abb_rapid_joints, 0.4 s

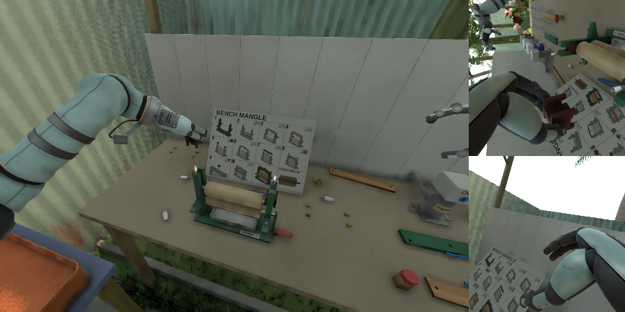R joints 6 63 51 112 125 -79 36, 401 -426 412, 48 62 -62, 80 -2 60, 62, tips 13 2 104, 17 77 106, 3 76 105. L joints 74 48 -34 91 118 -78 -53, 568 68 335, 66 -27 -70, 39 92 0, 28, tips 12 -19 104, 18 -60 106, 3 -60 105. Torso joints 272. Base. Camera 134 -9 576, 81 -7 -58, -8 -100 1
T_ROB_R: MoveAbsJ [6.0,62.7,51.3,111.9,125.1,-78.6,36.1], vmax, fine, tool0;
T_ROB_R: g_MoveTo 62.0;
T_ROB_R: Set_thumb [12.6,1.9,104.4];
T_ROB_R: Set_index [17.4,76.9,105.6];
T_ROB_R: Set_middle [3.3,76.1,105.2];
T_ROB_L: MoveAbsJ [74.4,47.9,-34.0,91.4,118.4,-78.4,-53.2], vmax, fine, tool0;
T_ROB_L: g_MoveTo 28.5;
T_ROB_L: Set_thumb [12.5,-19.2,104.4];
T_ROB_L: Set_index [17.8,-60.0,105.5];
T_ROB_L: Set_middle [3.3,-60.4,105.1];
Set_torso [272.1];
Set_base [0.0,0.0,0.0];

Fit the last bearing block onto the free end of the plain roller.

T_ROB_R: g_MoveTo 61.8;
T_ROB_R: Set_thumb [12.6,2.2,104.4];
T_ROB_R: Set_index [17.4,77.5,105.5];
T_ROB_R: Set_middle [3.3,76.3,105.2];
T_ROB_L: MoveAbsJ [67.7,46.9,-34.0,93.6,114.0,-74.7,-57.1], vmax, fine, tool0;
T_ROB_L: g_MoveTo 13.5;
T_ROB_L: Set_thumb [13.6,-34.7,100.3];
T_ROB_L: Set_index [17.1,-50.2,103.1];
T_ROB_L: Set_middle [2.9,-53.9,103.2];
